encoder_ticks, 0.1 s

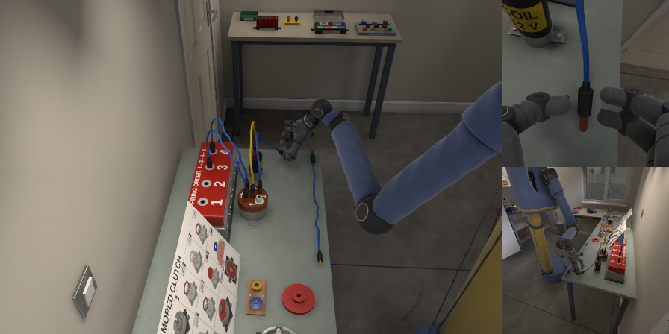R joints 14 23 134 94 -55 -88 60, -92 -974 56, 17 -46 -87, -81 -57 14, 32, tips 0 -28 158, 15 26 160, -15 26 160. Torso joints 921. Base. Camera 1105 -270 1193, -60 -44 -66, -59 81 -1
2210,2312,3574,3119,1419,1045,2734,32,0,-28,158,15,26,160,-15,26,160,921,0,0,2048

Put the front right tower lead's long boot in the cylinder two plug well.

2186,2295,3550,3100,1440,1074,2746,31,0,-29,158,15,26,160,-15,26,160,921,0,0,2048
